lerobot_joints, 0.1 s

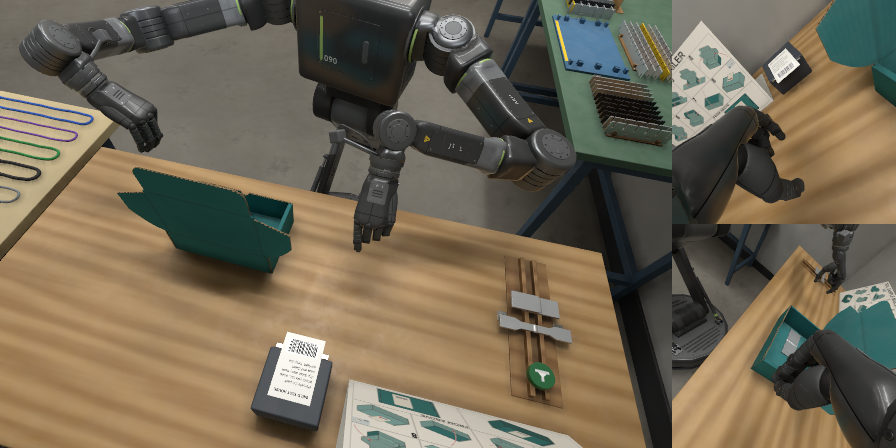R joints 74 51 -51 78 111 -103 -70, 467 -290 197, 0 0 -100, -20 98 0, 0, tips 13 40 123, 22 49 125, 4 50 125, -12 51 122, -28 53 109. L joints 70 55 -67 128 47 -94 76, 437 215 134, 0 0 -100, -98 -19 0, 38, tips 15 -10 125, 15 -83 125, 6 -44 74, -10 -40 66, -22 -39 60. Torso joints 320. Base. Camera 853 316 762, -54 -21 -82, -43 90 5
{"right_j1.pos": 74.0, "right_j2.pos": 50.7, "right_j3.pos": -51.2, "right_j4.pos": 77.7, "right_j5.pos": 110.5, "right_j6.pos": -102.6, "right_j7.pos": -70.3, "right_grip.pos": 0, "right_thumb_x.pos": 13.5, "right_thumb_y.pos": 40.4, "right_thumb_z.pos": 123.3, "right_index_x.pos": 21.6, "right_index_y.pos": 48.8, "right_index_z.pos": 125.1, "right_middle_x.pos": 3.9, "right_middle_y.pos": 50.1, "right_middle_z.pos": 124.6, "right_ring_x.pos": -12.4, "right_ring_y.pos": 51.0, "right_ring_z.pos": 121.7, "right_little_x.pos": -28.0, "right_little_y.pos": 53.2, "right_little_z.pos": 108.8, "left_j1.pos": 69.8, "left_j2.pos": 54.9, "left_j3.pos": -67.2, "left_j4.pos": 127.7, "left_j5.pos": 46.7, "left_j6.pos": -93.7, "left_j7.pos": 75.8, "left_grip.pos": 40, "left_thumb_x.pos": 15.2, "left_thumb_y.pos": -10.0, "left_thumb_z.pos": 124.5, "left_index_x.pos": 15.2, "left_index_y.pos": -83.5, "left_index_z.pos": 125.3, "left_middle_x.pos": 6.0, "left_middle_y.pos": -43.5, "left_middle_z.pos": 73.9, "left_ring_x.pos": -9.8, "left_ring_y.pos": -40.0, "left_ring_z.pos": 65.9, "left_little_x.pos": -21.5, "left_little_y.pos": -39.0, "left_little_z.pos": 59.6, "t1.pos": 319.7, "forward.pos": 0.0, "left.pos": 0.0, "turn_left.pos": 0.0}

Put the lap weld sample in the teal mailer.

{"right_j1.pos": 74.0, "right_j2.pos": 50.7, "right_j3.pos": -51.3, "right_j4.pos": 77.7, "right_j5.pos": 110.4, "right_j6.pos": -102.6, "right_j7.pos": -70.3, "right_grip.pos": 0, "right_thumb_x.pos": 13.8, "right_thumb_y.pos": 44.4, "right_thumb_z.pos": 122.3, "right_index_x.pos": 22.6, "right_index_y.pos": 50.8, "right_index_z.pos": 125.1, "right_middle_x.pos": 3.9, "right_middle_y.pos": 49.9, "right_middle_z.pos": 124.5, "right_ring_x.pos": -12.4, "right_ring_y.pos": 51.2, "right_ring_z.pos": 121.7, "right_little_x.pos": -27.9, "right_little_y.pos": 53.1, "right_little_z.pos": 108.8, "left_j1.pos": 66.7, "left_j2.pos": 66.9, "left_j3.pos": -64.4, "left_j4.pos": 129.5, "left_j5.pos": 49.4, "left_j6.pos": -85.6, "left_j7.pos": 70.3, "left_grip.pos": 40, "left_thumb_x.pos": 15.3, "left_thumb_y.pos": -9.6, "left_thumb_z.pos": 124.5, "left_index_x.pos": 15.3, "left_index_y.pos": -83.9, "left_index_z.pos": 125.3, "left_middle_x.pos": 6.0, "left_middle_y.pos": -43.5, "left_middle_z.pos": 74.0, "left_ring_x.pos": -9.8, "left_ring_y.pos": -40.0, "left_ring_z.pos": 66.0, "left_little_x.pos": -21.4, "left_little_y.pos": -39.1, "left_little_z.pos": 59.7, "t1.pos": 319.8, "forward.pos": 0.0, "left.pos": 0.0, "turn_left.pos": 0.0}
